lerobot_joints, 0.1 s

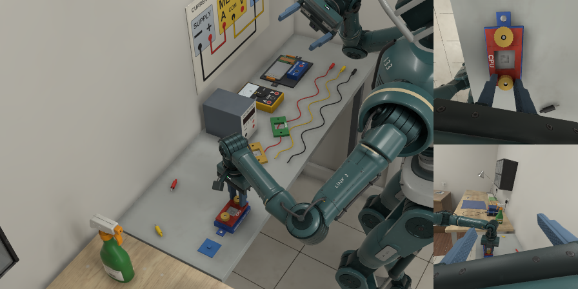R joints 55 18 -29 133 -118 65 -7, 372 44 457, 35 94 -7, 87 -29 40, 110. L joints 33 54 -37 102 -118 98 102, 433 333 49, 0 0 -100, 95 -32 0, 31. Torso joints 443. Base. Camera -97 1224 1214, 40 -62 -67, -87 -48 -9
{"right_j1.pos": 54.7, "right_j2.pos": 18.0, "right_j3.pos": -28.7, "right_j4.pos": 133.4, "right_j5.pos": -118.1, "right_j6.pos": 65.0, "right_j7.pos": -7.1, "right_grip.pos": 100, "left_j1.pos": 33.2, "left_j2.pos": 54.0, "left_j3.pos": -36.8, "left_j4.pos": 101.8, "left_j5.pos": -118.4, "left_j6.pos": 97.8, "left_j7.pos": 102.1, "left_grip.pos": 28, "t1.pos": 442.7, "forward.pos": 0.0, "left.pos": 0.0, "turn_left.pos": 0.0}

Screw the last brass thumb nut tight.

{"right_j1.pos": 54.7, "right_j2.pos": 18.0, "right_j3.pos": -28.7, "right_j4.pos": 133.4, "right_j5.pos": -118.1, "right_j6.pos": 65.0, "right_j7.pos": -7.1, "right_grip.pos": 100, "left_j1.pos": 30.1, "left_j2.pos": 51.3, "left_j3.pos": -31.5, "left_j4.pos": 101.9, "left_j5.pos": -121.3, "left_j6.pos": 100.6, "left_j7.pos": 130.3, "left_grip.pos": 28, "t1.pos": 442.9, "forward.pos": 0.0, "left.pos": 0.0, "turn_left.pos": 0.0}
